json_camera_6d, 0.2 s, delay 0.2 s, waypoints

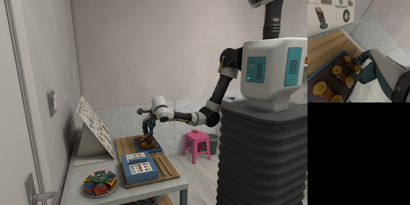R -29 183 1114, 3 98 22, -48 -18 86, 34, tips 15 23 124, 24 72 125, 7 72 125, -10 41 60, -22 41 54. Base. Camera 493, -3 -97 -23
{"arm": {"position": [-0.029, 0.183, 1.114], "rotation": [-0.879, 0.129, -0.459, -0.476, -0.180, 0.861], "gripper": 0.034, "thumb": [0.015, 0.023, 0.124], "index": [0.024, 0.072, 0.125], "middle": [0.007, 0.072, 0.125], "ring": [-0.010, 0.041, 0.060], "little": [-0.022, 0.041, 0.054]}, "base": [0.000, 0.000, 0.000]}

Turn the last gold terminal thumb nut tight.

{"arm": {"position": [-0.027, 0.182, 1.116], "rotation": [-0.103, 0.227, -0.969, -0.994, 0.001, 0.106], "gripper": 0.035, "thumb": [0.015, 0.022, 0.124], "index": [0.024, 0.073, 0.125], "middle": [0.007, 0.072, 0.125], "ring": [-0.010, 0.041, 0.065], "little": [-0.021, 0.040, 0.058]}, "base": [0.000, -0.001, 0.000]}
